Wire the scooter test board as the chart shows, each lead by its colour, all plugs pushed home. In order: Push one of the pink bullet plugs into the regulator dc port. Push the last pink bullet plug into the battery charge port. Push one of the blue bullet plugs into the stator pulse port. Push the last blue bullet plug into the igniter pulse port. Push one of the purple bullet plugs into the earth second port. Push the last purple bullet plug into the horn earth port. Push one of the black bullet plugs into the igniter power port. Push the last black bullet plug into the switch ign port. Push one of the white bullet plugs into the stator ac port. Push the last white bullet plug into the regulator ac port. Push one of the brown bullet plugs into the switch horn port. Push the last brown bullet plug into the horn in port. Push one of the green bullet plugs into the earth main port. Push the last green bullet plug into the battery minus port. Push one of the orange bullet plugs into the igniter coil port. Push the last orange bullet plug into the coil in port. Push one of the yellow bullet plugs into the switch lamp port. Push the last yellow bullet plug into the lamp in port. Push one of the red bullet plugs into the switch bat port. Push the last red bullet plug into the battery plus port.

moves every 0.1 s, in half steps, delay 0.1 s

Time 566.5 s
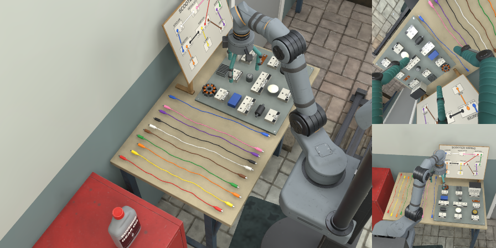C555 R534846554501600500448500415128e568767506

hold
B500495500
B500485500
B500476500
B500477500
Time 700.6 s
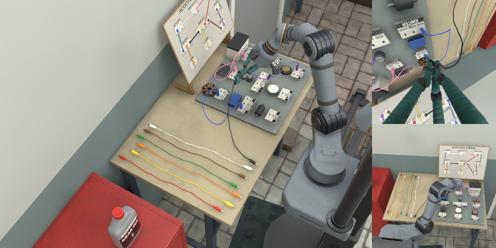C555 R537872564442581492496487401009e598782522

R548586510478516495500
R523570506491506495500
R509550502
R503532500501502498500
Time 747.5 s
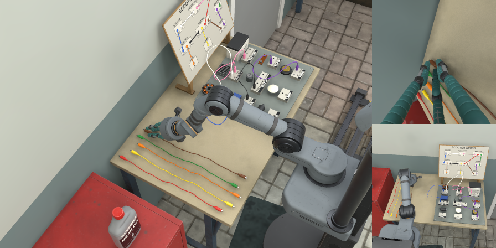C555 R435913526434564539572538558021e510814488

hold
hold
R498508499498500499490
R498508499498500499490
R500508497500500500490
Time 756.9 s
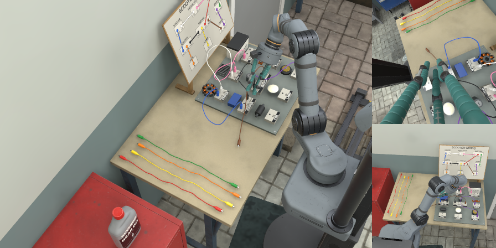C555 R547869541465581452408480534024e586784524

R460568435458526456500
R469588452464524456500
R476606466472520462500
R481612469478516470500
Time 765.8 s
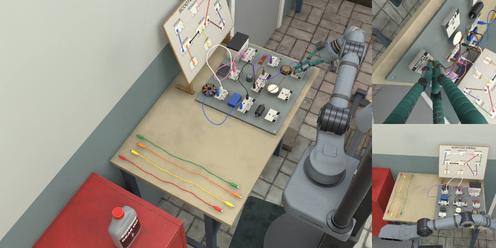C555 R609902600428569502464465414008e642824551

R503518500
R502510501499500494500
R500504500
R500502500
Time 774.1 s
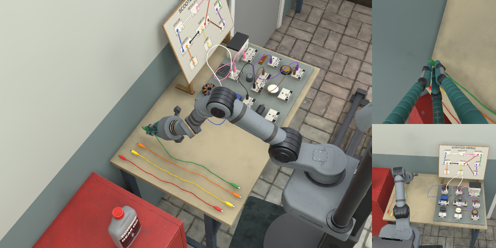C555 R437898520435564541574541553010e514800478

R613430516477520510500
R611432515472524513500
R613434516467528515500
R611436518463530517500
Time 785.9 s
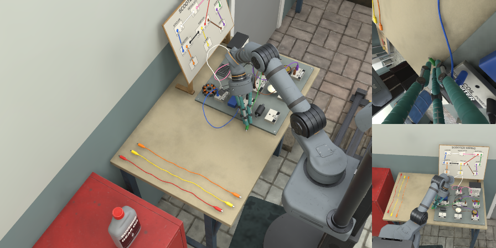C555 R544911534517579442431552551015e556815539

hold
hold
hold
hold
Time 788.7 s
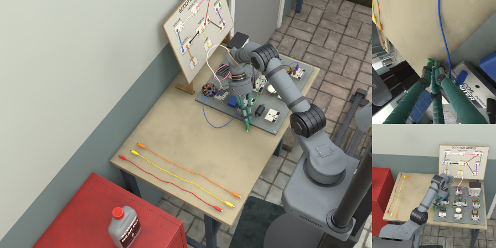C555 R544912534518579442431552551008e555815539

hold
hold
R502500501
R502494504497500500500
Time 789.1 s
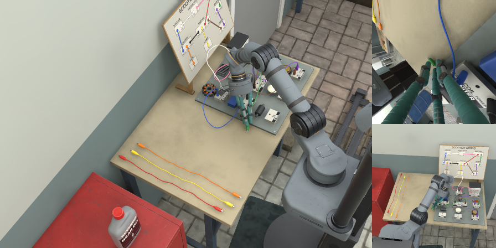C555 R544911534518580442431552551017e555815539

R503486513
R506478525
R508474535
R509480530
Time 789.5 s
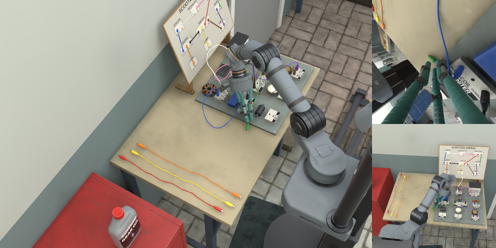C555 R545909536518579441431553550018e557815540

R506490518
R502496507
hold
hold
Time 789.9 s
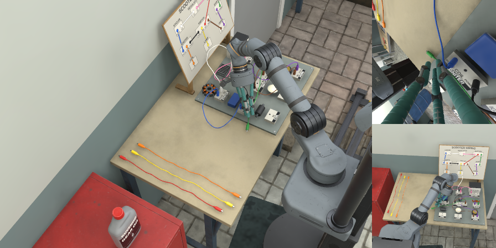C555 R546906541517579441431553550018e558816542

R497504487500504500500
R493508477500508500500
R494512475498510499500
R495512478498510499500
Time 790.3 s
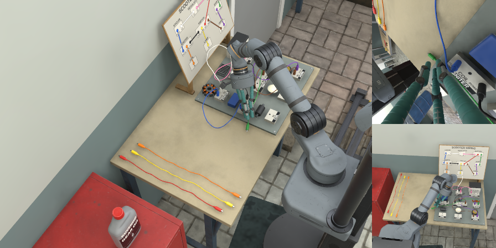C555 R545907539516579440433553552018e558814541

R497510485500508500500
R498508490
R498508493500500500500
R497508495
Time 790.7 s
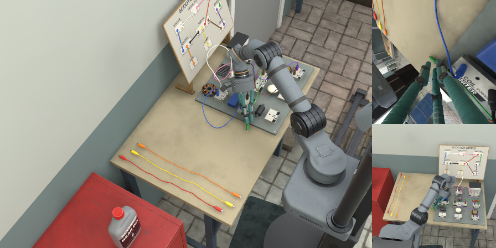C555 R545909535513578439436553555018e558814540

R498508496
R501508496
R500506497
R500508500500500500497
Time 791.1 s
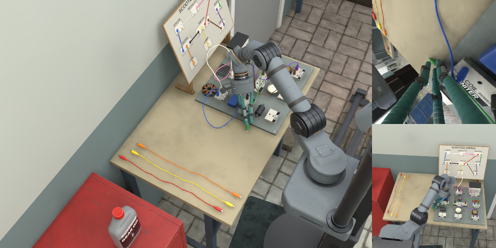C555 R544911534513578439436553555017e558814540

R500510500
R500508500
R501506498
hold
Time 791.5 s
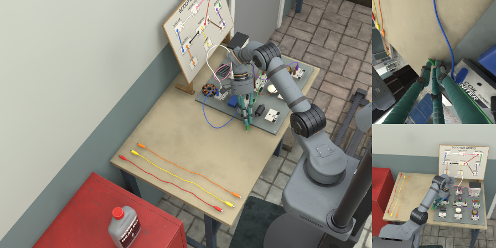C555 R544912534513579440436553555014e557814540

R501506498498500499495
hold
hold
R500506500497500500497
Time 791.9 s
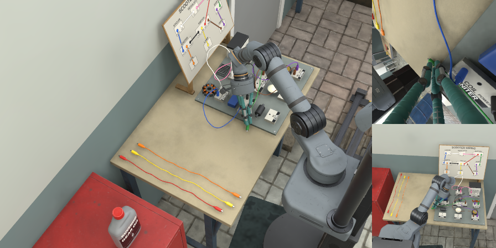C555 R544912534513579440436553556009e557814540

hold
hold
R500504497
hold
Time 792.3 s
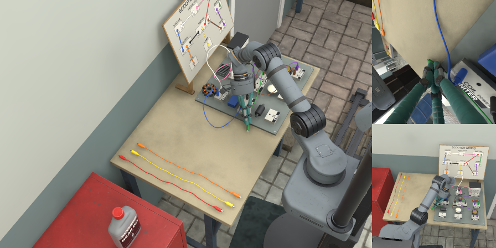C555 R544912534513579440436553555004e557815541

hold
R500500500500500500500
hold
hold
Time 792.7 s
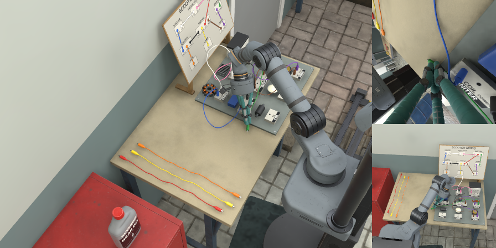C555 R544912534513579440435553555004e557814540

hold
R500500500500500500500
hold
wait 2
R500500500500500500512
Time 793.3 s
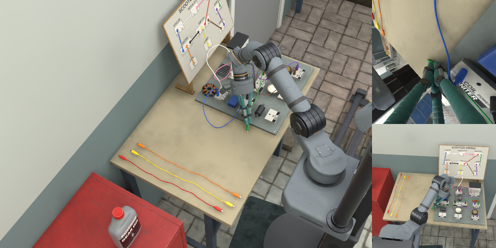C555 R544912534513579440435553555004e557814540

hold
hold
hold
hold
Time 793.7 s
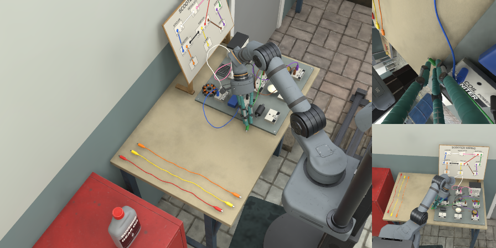C555 R544911534513579440435552555017e557814540

R502498504
R505490509496502499500
R508480522
R509474533
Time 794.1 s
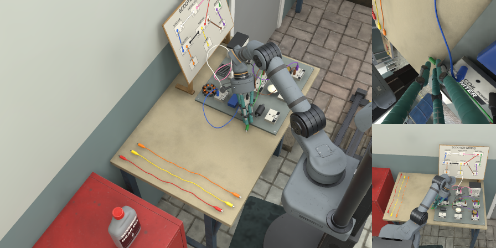C555 R544910534513579440436553555018e558814540

R509478533
R506488521
hold
hold
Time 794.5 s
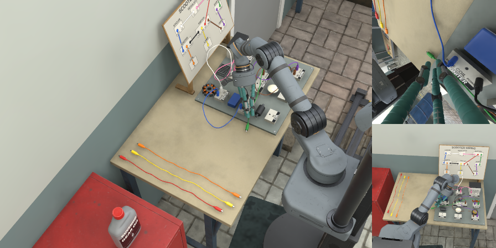C555 R546906541513578439436553555018e560815542

R500500500502500501503
R501500496503508505500
R503498490507516511500
R505496491511526519500
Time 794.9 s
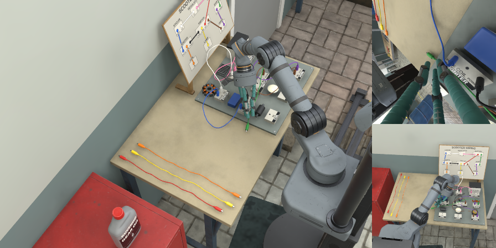C555 R546906540508580440437551559021e561814542

R504496495511532524500
R504496495511530522500
R503498493506522515500
R501498493502512507500
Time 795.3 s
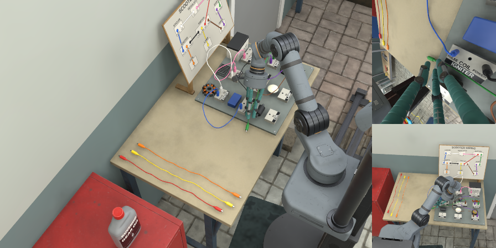C555 R547905538486583447443537573021e573802540

hold
R500500500500500500500
hold
R500502497
R496506492
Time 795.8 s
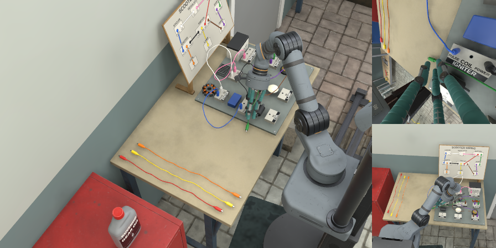C555 R547905537480583448446535577021e575799539

R492512488
R490514487
R493514487
R495510491
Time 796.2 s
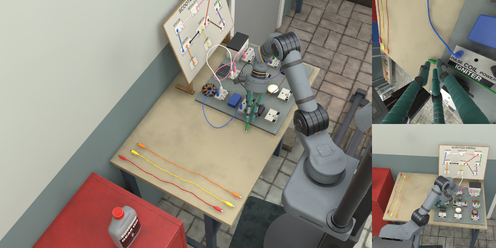C555 R545908535480583448446535577021e574800539

R498508496
R500506497
R498506496
R499508494
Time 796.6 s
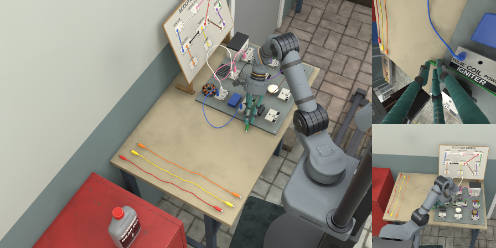C555 R545909534480583448446535577021e573801539

R499508494
R500506497
R500506500500500500496
R502508501
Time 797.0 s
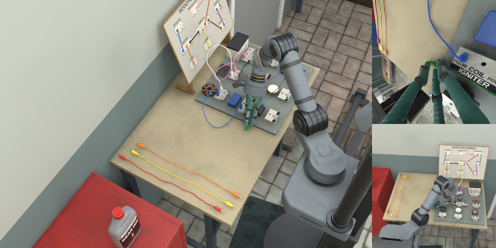C555 R545911533480583448446535577020e572801539

R502508501
hold
hold
R500504503500500500492
hold
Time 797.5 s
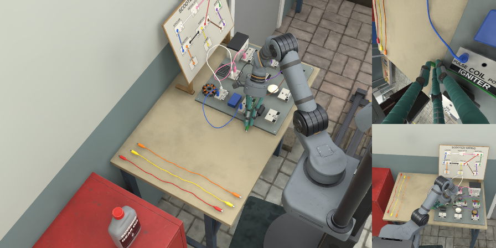C555 R544912533480583448446535577016e572802540

R502504501
hold
hold
hold
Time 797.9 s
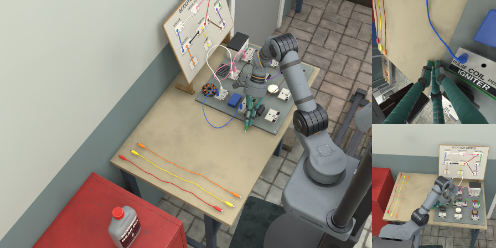C555 R544912533480583448446535576010e572803540

R502486501
R502468504
R501438511503498503500
R502414522506496505500
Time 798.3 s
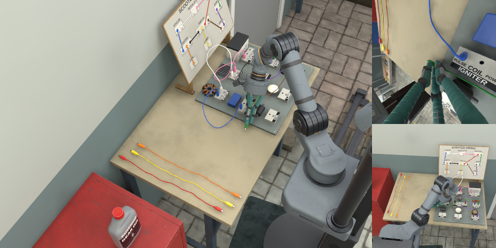C555 R545907534480583448446534577010e573800539

R507396536514494508500
R507390549521490512500
R509396559529486515500
R510408567533482519500
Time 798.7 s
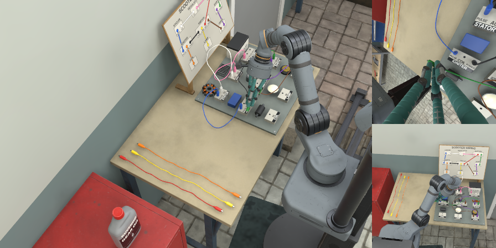C555 R546887541477587457441522577010e580788528

R511424578536480519500
R513440590540480517500
R512458600541480515500
R513474605541480513500
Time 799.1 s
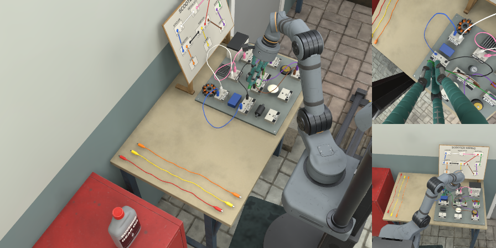C555 R549870558469593479429492570010e588781521

R513488611544480509500
R514498614547480509500
R513502611546482506500
R515502612547482505500e524512522
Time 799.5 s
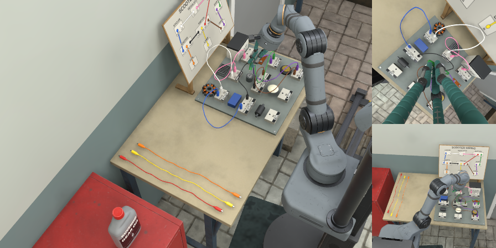C555 R552867585463592507420464548010e592782524

R514504614547482502500
R515504615548482500500
R512508612550484499500
R512514612548484498500
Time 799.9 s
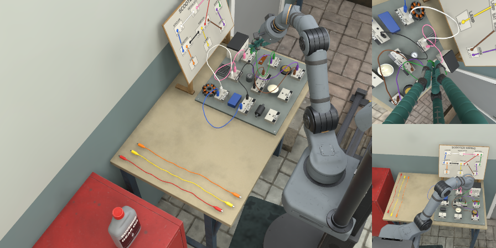C555 R555868609459586532415452521010e596786530

R514526614545486495500
R514542614543490494500
R509568597535492495500
R509590574525494494500
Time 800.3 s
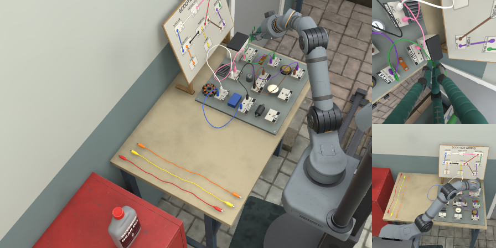C555 R558875633458574553412452497010e598795540

R506586546515498497500
R502570522508500499500
R499546507
R500530500
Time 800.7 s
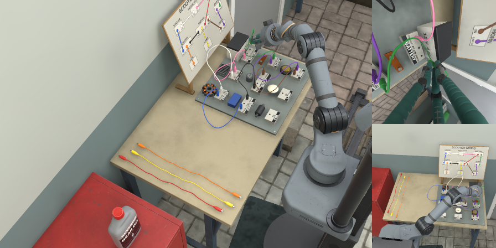C555 R559892642458570558411455491010e600810549

R498516499
hold
hold
hold
